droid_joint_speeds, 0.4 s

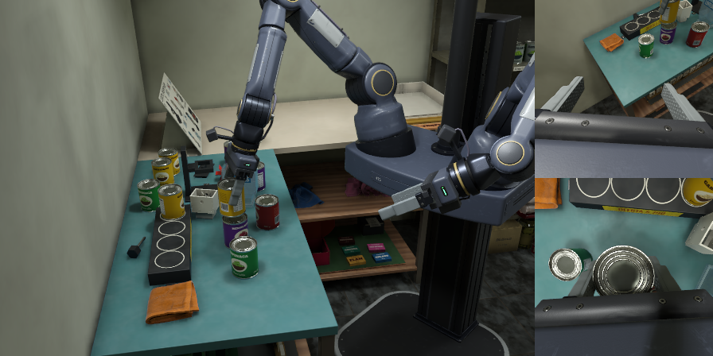R joints 19 35 11 110 106 -31 75, 498 -305 158, 31 -15 -94, -43 -90 0, 67. L joints 18 21 0 121 69 43 26, 458 152 283, 44 -74 -51, -90 -37 -24, 110. Torso joints 561. Base. Camera 1189 619 766, -60 -67 -44, -73 68 -4

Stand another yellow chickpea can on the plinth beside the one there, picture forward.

[-0.08, 0.09, -0.10, -0.23, 0.17, -0.24, 0.47, 0.48, 0.00, 0.00, 0.00, 0.00, 0.00, 0.00, 0.00, 0.00, 0.000, 0.000, 0.000, 0.000]
